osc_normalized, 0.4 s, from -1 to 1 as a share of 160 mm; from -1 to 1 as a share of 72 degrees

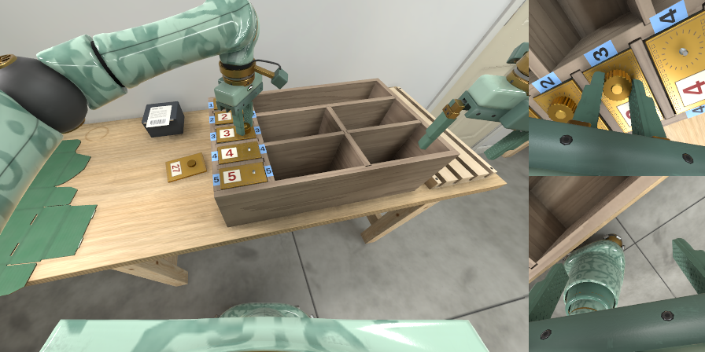R 427 -373 237, 0 1 -100, -21 -98 -1, 110. L 551 50 185, 0 0 -100, -87 49 0, 27. Base. Head 0 54. Camera 172 0 499, 58 0 -81, 0 -100 0

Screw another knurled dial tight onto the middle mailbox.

[0.000, 0.000, 0.000, 0.000, 0.000, 0.000, -1.00, -0.002, 0.001, -0.001, -0.001, -0.002, -0.638, 1.00, 0.000, 0.000, 0.000, 0.000, 0.000]
